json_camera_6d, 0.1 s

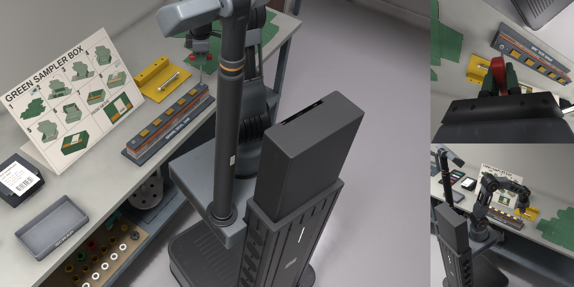R -50 -288 1495, -2 64 77, 5 77 -64, 17. Base. Camera 1168, 2 -63 -77
{"arm": {"position": [-0.050, -0.288, 1.495], "rotation": [0.998, -0.029, 0.047, 0.052, 0.769, -0.638], "gripper": 0.017}, "base": [0.000, 0.000, 0.000]}

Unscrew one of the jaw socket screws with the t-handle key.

{"arm": {"position": [-0.049, -0.282, 1.504], "rotation": [0.997, -0.047, 0.062, 0.076, 0.769, -0.635], "gripper": 0.001}, "base": [0.000, 0.000, 0.000]}
